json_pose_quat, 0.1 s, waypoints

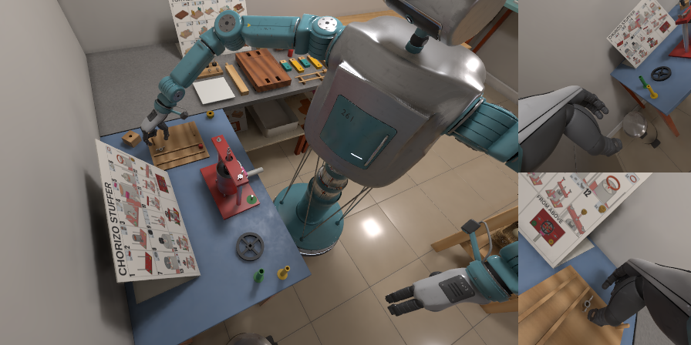R 531 -560 73, 0 0 -100, 98 -21 0, 30, tips 15 16 125, 15 78 125, 7 43 74. L 449 332 301, 0 0 -100, -91 42 0, 52, tips 15 -13 124, 21 -80 125, 4 -80 125. Base. Camera 754 120 840, -45 -33 -83, -70 71 10
{"right": {"position": [0.531, -0.560, 0.073], "rotation": [0.002, -0.779, -0.627, 0.000], "gripper": 0.030, "thumb": [0.015, 0.016, 0.125], "index": [0.015, 0.078, 0.125], "middle": [0.007, 0.043, 0.074]}, "left": {"position": [0.449, 0.332, 0.301], "rotation": [0.000, -0.539, 0.842, 0.000], "gripper": 0.052, "thumb": [0.015, -0.013, 0.124], "index": [0.021, -0.080, 0.125], "middle": [0.004, -0.080, 0.125]}, "base": [0.000, 0.000, 0.000]}

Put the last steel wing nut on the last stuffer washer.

{"right": {"position": [0.532, -0.560, 0.070], "rotation": [0.001, -0.779, -0.626, 0.001], "gripper": 0.029}, "left": {"gripper": 0.053, "index": [0.021, -0.081, 0.125], "middle": [0.004, -0.081, 0.125]}}
